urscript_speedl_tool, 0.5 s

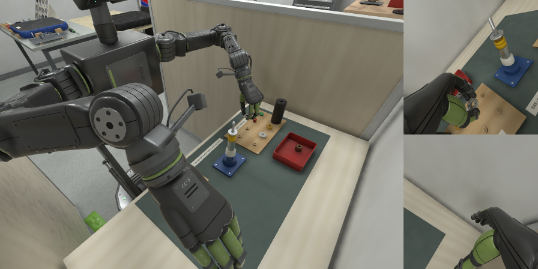R -1 334 132, 0 100 0, 77 0 -64, 96, tips 15 -12 123, 21 106 124, 4 106 125, -13 107 122, -28 104 102. L 176 511 667, 1 100 -2, -48 3 88, 21, tips 15 -29 124, 23 -64 125, 6 -67 125, -10 -40 60, -21 -40 54. Base. Camera 645, -2 68 73, 100 3 0

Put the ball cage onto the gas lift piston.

speedl(in_tool([0.000, 0.001, 0.000, 0.00, 0.00, 0.00]), a=5) # right
rq_move(0) # right
set_thumb([0.000, 0.000, 0.000]) # right
set_index([0.000, 0.000, 0.000]) # right
set_middle([0.000, 0.000, 0.000]) # right
set_ring([0.000, 0.000, 0.000]) # right
set_little([0.000, 0.000, 0.000]) # right
speedl(in_tool([0.130, -0.090, -0.179, 0.00, 0.00, -0.05]), a=5) # left
rq_move(238) # left
set_thumb([0.000, 0.000, 0.000]) # left
set_index([0.000, 0.000, 0.000]) # left
set_middle([0.000, 0.000, 0.000]) # left
set_ring([-0.002, -0.003, -0.004]) # left
set_little([0.000, -0.001, -0.003]) # left
set_base([0.000, 0.000, 0.000])
